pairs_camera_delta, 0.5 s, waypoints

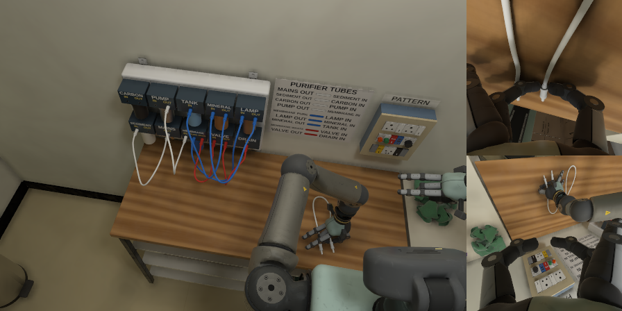R 571 122 1050, -36 34 87, -90 -36 -23, 18, tips 0 -18 129, 23 100 132, 0 17 130, -23 102 129. L 380 340 1380, -9 75 66, 99 -1 15, 10, tips 0 15 128, 23 -103 129, 0 -13 131, -23 -103 129. Base. Camera 1329, 2 -56 -83

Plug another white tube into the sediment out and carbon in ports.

R: position x=+0 y=+0 z=+0 grip=+1 thumb thumb_x=+0 thumb_y=+0 thumb_z=+0 index index_x=+0 index_y=+3 index_z=-3 middle middle_x=+0 middle_y=+0 middle_z=+0 ring ring_x=+0 ring_y=+0 ring_z=+0 | L: position x=-1 y=+1 z=+1 rotation rx=-0.1 ry=-0.2 rz=+0.1 grip=-10 thumb thumb_x=+0 thumb_y=-17 thumb_z=-11 index index_x=+0 index_y=+6 index_z=+5 middle middle_x=+0 middle_y=+28 middle_z=-22 ring ring_x=+0 ring_y=+6 ring_z=+5 | base forward=+0 left=+0 turn_left=+0.0
